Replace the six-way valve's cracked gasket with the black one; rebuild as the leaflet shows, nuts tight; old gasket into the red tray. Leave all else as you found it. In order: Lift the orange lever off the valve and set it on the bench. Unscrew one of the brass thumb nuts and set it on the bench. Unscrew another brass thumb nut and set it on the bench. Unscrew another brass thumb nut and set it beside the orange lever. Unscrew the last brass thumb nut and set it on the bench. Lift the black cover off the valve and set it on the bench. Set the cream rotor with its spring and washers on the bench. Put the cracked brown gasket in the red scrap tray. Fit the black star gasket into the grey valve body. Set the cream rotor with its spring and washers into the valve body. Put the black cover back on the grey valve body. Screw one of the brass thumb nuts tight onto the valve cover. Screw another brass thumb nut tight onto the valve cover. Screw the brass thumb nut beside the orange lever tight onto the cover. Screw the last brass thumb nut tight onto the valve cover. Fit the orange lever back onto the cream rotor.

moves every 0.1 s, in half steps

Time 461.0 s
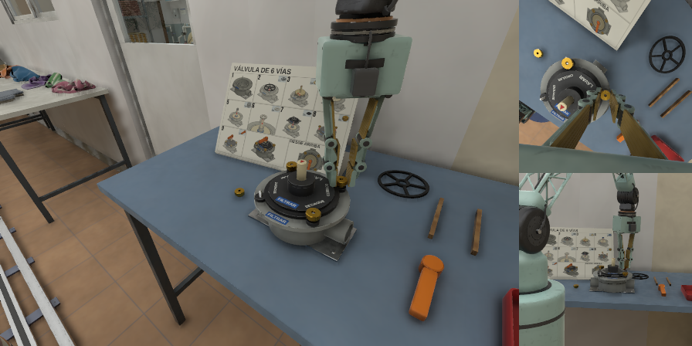C533 R538569355500600500600500499022e470392324

R500496500500420500500
R500494500500420500500
R500494500500422500500
R500494500500422500500
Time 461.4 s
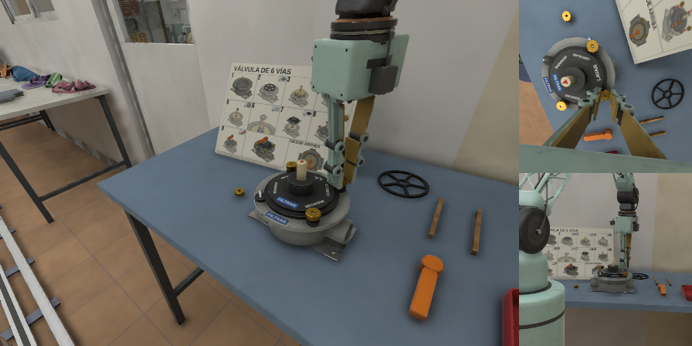C533 R538569355500600500583500556022e470392324

R500494500500420500500
R500494500500420500500
R500494500500422500500
R500494500500422500500
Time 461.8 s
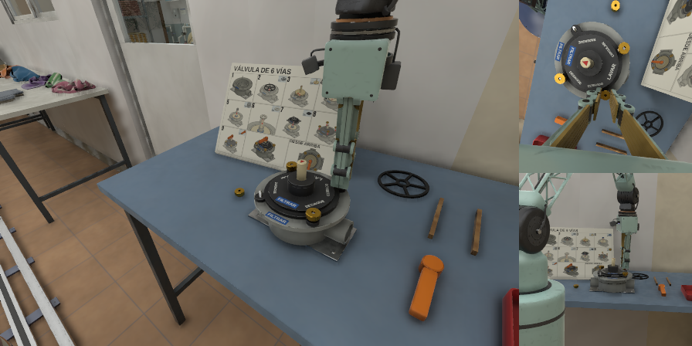C533 R538569355500600500536500593022e470392324

R500494500500420500500
R500494500500424500500
R500494500500438500500
R500494500500458500500
